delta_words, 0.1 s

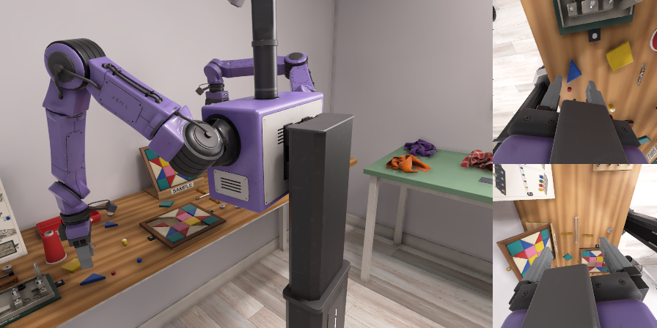R -133 244 1318, 0 100 0, 80 0 -60, 94. L -470 505 705, 0 100 0, -41 0 91, 48. Base. Camera 577, -2 33 94, 100 5 0

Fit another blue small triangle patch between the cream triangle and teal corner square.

R right 0 L down 15 away 1 cw 1 B500500500
